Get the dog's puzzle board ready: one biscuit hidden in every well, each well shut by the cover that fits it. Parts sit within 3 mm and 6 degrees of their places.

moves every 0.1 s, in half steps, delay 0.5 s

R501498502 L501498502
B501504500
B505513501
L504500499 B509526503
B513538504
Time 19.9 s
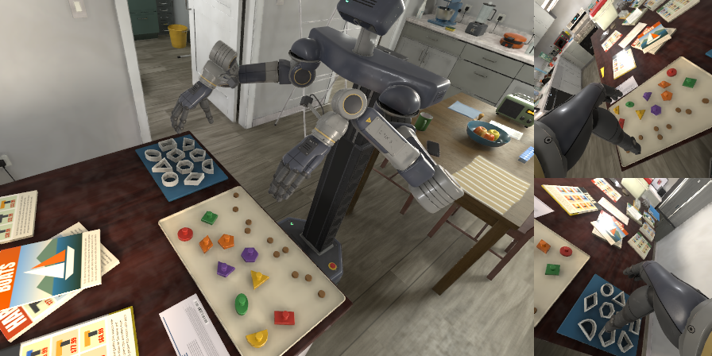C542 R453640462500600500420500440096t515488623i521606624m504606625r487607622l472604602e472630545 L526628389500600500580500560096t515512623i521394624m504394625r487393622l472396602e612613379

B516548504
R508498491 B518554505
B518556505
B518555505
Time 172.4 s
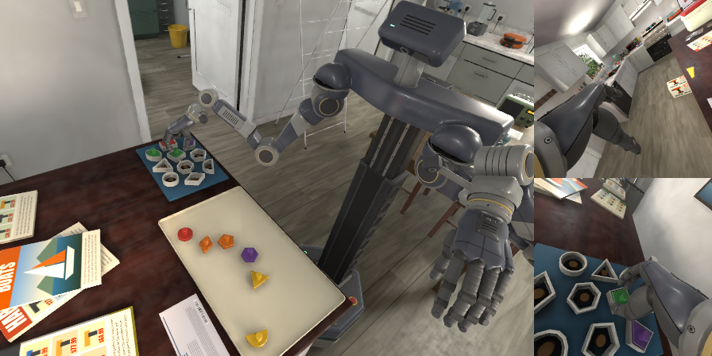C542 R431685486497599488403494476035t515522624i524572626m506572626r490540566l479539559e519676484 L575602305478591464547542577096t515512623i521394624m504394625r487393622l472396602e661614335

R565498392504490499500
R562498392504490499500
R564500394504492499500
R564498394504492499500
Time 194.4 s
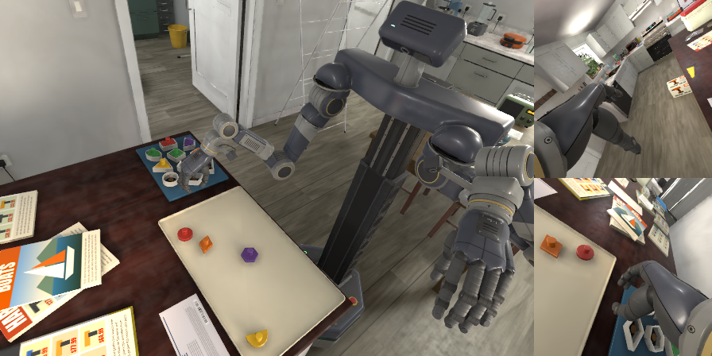C542 R461683429499600500418499443035t515522624i523572626m506572626r490540566l478539559e533683472 L575602305478591464547542577096t515512623i521394624m504394625r487393622l472396602e661614335

R584500413500480500500
R584502413499484498500
R581504416499486498500
R568516429500490500500
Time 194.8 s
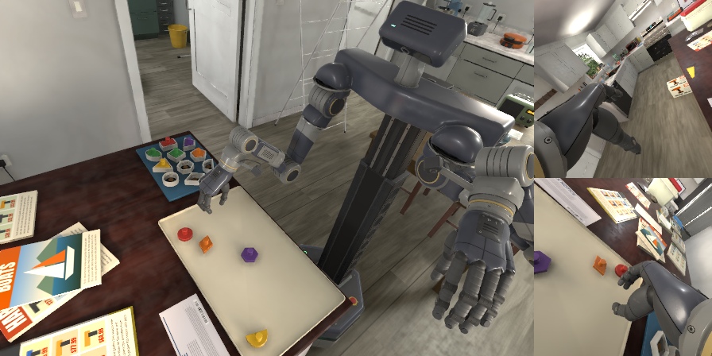C542 R480683409500600500428500431035t515522624i523572626m506572626r490540566l478539559e537684468 L575602305478591464547542577096t515512623i521394624m504394625r487393622l472396602e661614335

R553528448
R527532473497498500500
R509528495
R500516503
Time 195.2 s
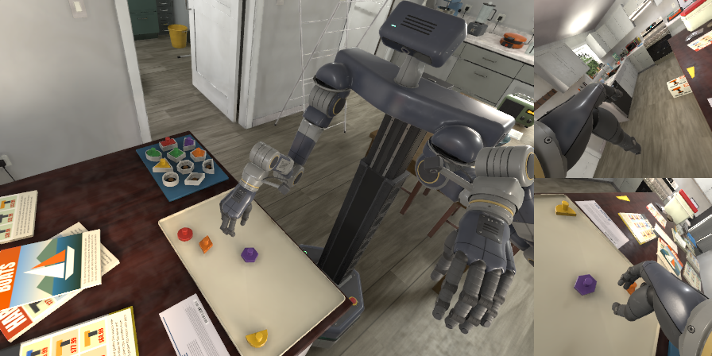C542 R499683389500600500438500422035t515522624i523572626m506572626r490540566l478539559e539683463 L575602305478591464547542577096t515512623i521394624m504394625r487393622l472396602e661614335

hold
R500500503
hold
hold
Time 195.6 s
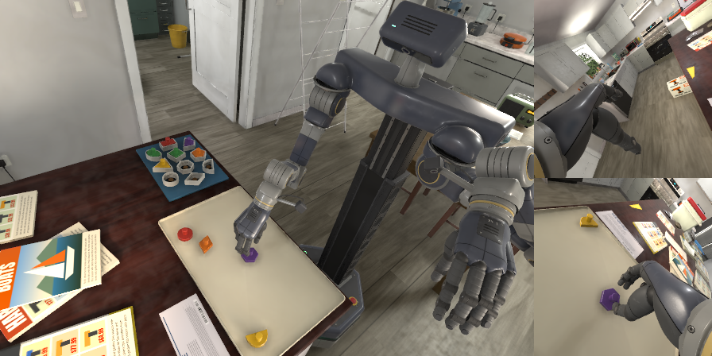C542 R506690381500600500440500420035t515522624i523572626m506572626r490540566l478539559e542684463 L575602305478591464547542577096t515512623i521394624m504394625r487393622l472396602e661614335

hold
R500498506
hold
R498498504
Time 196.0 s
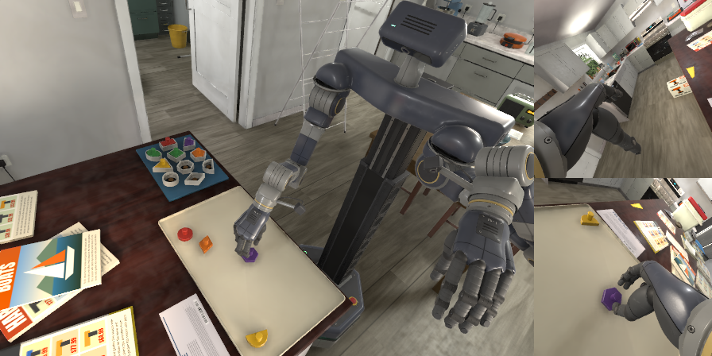C542 R506691381500600500440500420035t515522624i523572626m506572626r490540566l478539559e542684463 L575602305478591464547542577096t515512623i521394624m504394625r487393622l472396602e661614335

hold
hold
hold
R501516502t500505500i501494500m500494500
R500530503
